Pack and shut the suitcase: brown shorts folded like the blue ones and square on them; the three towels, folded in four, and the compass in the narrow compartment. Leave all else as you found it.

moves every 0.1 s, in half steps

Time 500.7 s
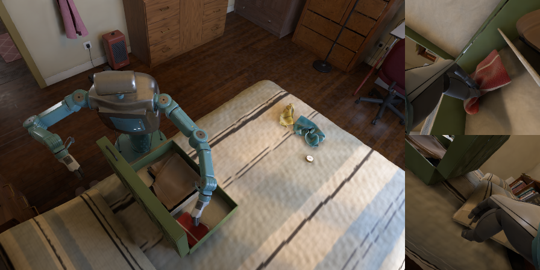C552 R355822421510599490569486429033t515522625i521571626m504571626e280802485 L516839366506596474546521586000t514462626i521449626m504446624e515794468

L489458487498500500500
L487458487496500500500
L487458487496500500500
L487458485496500500500
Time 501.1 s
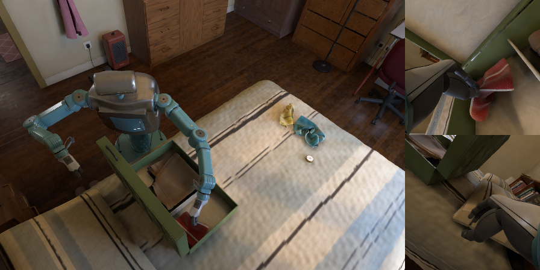C552 R355822421510599490569486429033t515522625i521571626m504571626e280802485 L513830363506596472547522586000t514462626i521449626m504446623e514790467

L487460485496500500500
L489466489496500498500
L492474494
L496486496
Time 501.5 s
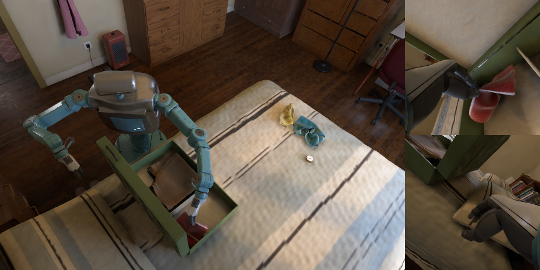C552 R354822421510599490569486429033t515522625i521571626m504571626e280802485 L511823361507595470547524585000t514462626i521449626m504446623e513788465

hold
hold
hold
L502504506500502500500
L505508512500506498500
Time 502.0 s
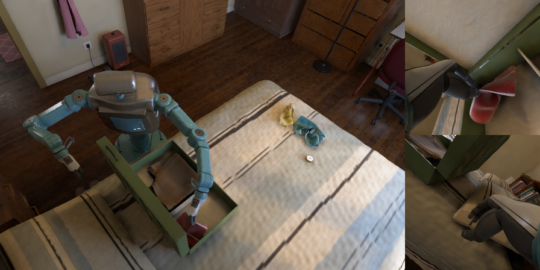C552 R354822421510599490569486429033t515522625i521571626m504571626e280802485 L511822361507595470547524585000t514462626i521449626m504446623e513788465

L509512518500512496500
L509512520500516496500
L509514522502516496500
L511514523502516494500
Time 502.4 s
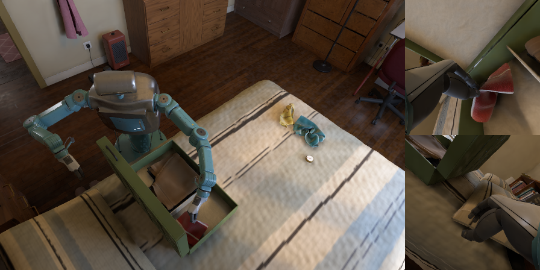C552 R355822421510599490569486429033t515522625i521571626m504571626e280802485 L513825365506595469556522580000t514462626i521449626m504446623e515789468

L511514525502516494500
L509514524502516494500
L509516522502518494500
L511514523502518496500
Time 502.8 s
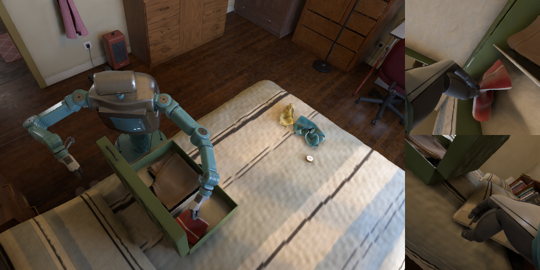C552 R354822421510599490569486429033t515522625i521571626m504571626e280802485 L515828370507595470566518573000t514462626i521449626m504446623e517790470

L511514525502516496500
L509514522502514496500
L507512518502514496500e506496508
L505510514500510496500
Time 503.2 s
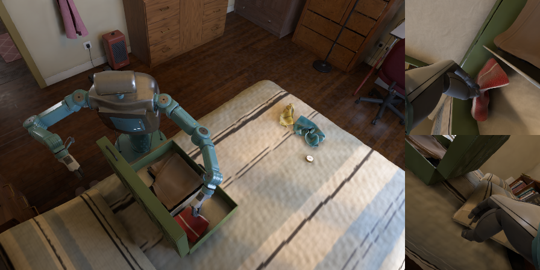C552 R354822421510599490569486429033t515522625i521571626m504571626e280802485 L517831375506595470575515565000t514462626i521449626m504446623e518791471

L504504508
hold
hold
hold
hold
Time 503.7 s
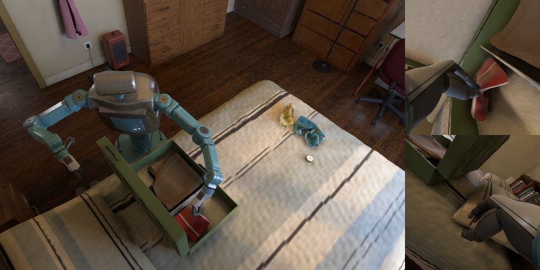C552 R354822421510599490569486429033t515522625i521571626m504571626e280802485 L517831376507595470576515564000t514462626i521449626m504447623e519791472

L502490502
L504478504502496500500
L506466508502494500500
L505460510502492500500
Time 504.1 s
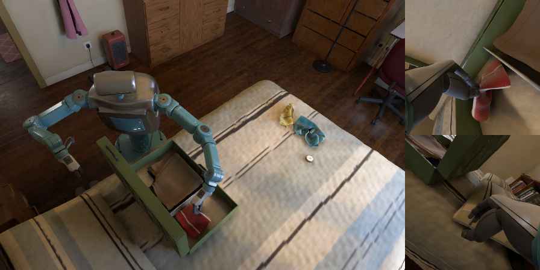C552 R354822421510599490569486429033t515522625i521571626m504571626e280802485 L518826377508595471574514566000t514462626i521449626m504447623e521789473

L505456510502492500500
L505456510502492500500
L505456510500492502500
L505456510500490502500
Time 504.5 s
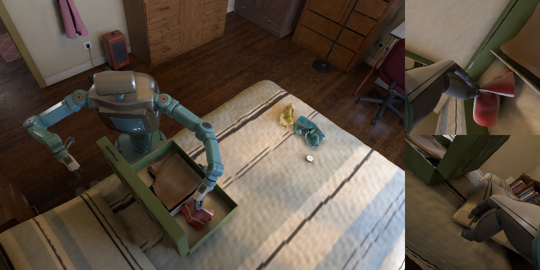C552 R354822421510599490569486429033t515522625i521571626m504571626e280802485 L519817379509596472569514571000t514462626i521449626m504447623e523786476

L505456510502490502500
L505456510502492500500
L506456508502492500500
L507456510502492500500
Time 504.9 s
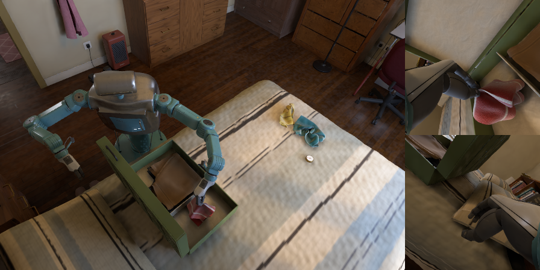C552 R354822421510599490569486429033t515522625i521571626m504571626e280802485 L520809381510596474565514575000t514462626i521449626m504447623e525782478

L506462508502494500500
L504472506500494500500
L500486502
hold
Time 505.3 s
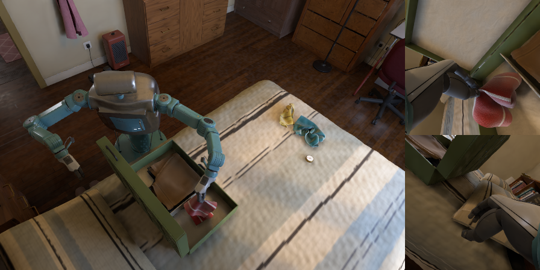C552 R354822421510599490569486429033t515522625i521571626m504571626e280802485 L521803383511596475562513577000t514462626i521449626m504447623e525780479

hold
L500500500
hold
hold
